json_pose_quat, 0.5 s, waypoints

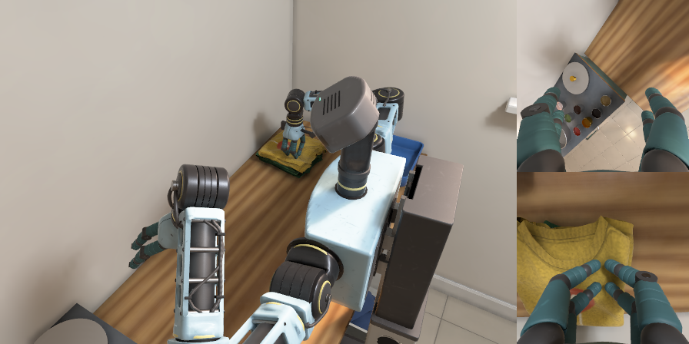R 383 -478 82, 2 0 -100, 12 99 0, 4, tips 18 -10 131, 19 10 132, -19 10 131, -19 -10 131. L 298 311 401, 42 3 -91, -75 -56 -37, 112, tips 19 66 131, 19 -66 131, -19 -66 131, -19 67 131. Base. Camera -82 653 987, 37 -68 -63, -89 -45 -4
{"right": {"position": [0.383, -0.478, 0.082], "rotation": [0.011, 0.058, 0.998, 0.000], "gripper": 0.004, "thumb": [0.018, -0.010, 0.131], "index": [0.019, 0.010, 0.132], "middle": [-0.019, 0.010, 0.131], "ring": [-0.019, -0.010, 0.131]}, "left": {"position": [0.298, 0.311, 0.401], "rotation": [0.114, -0.863, 0.456, -0.184], "gripper": 0.112, "thumb": [0.019, 0.066, 0.131], "index": [0.019, -0.066, 0.131], "middle": [-0.019, -0.066, 0.131], "ring": [-0.019, 0.067, 0.131]}, "base": [0.000, 0.000, 0.000]}

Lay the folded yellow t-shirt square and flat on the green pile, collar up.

{"right": {"position": [0.382, -0.477, 0.066], "rotation": [0.009, 0.058, 0.998, -0.001], "ring": [-0.019, -0.010, 0.130]}, "left": {"rotation": [0.114, -0.863, 0.456, -0.185]}}
